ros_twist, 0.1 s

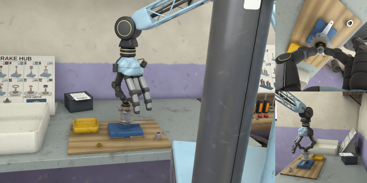R 612 384 151, 0 0 -100, -69 -73 0, 16, tips 0 -22 159, 30 95 176, 0 17 161, -30 94 176. Camera -309 280 453, 96 6 -27, 8 -100 4

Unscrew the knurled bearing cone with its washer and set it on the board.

twist: {linear: {x: 0.000, y: 0.000, z: 0.000}, angular: {x: 0.00, y: 0.00, z: 0.23}}
gripper: {position: 0.002}
thumb: {thumb_x: 0.000, thumb_y: 0.000, thumb_z: 0.000}
index: {index_x: 0.000, index_y: 0.000, index_z: 0.000}
middle: {middle_x: 0.000, middle_y: 0.000, middle_z: 0.000}
ring: {ring_x: 0.000, ring_y: 0.000, ring_z: 0.000}
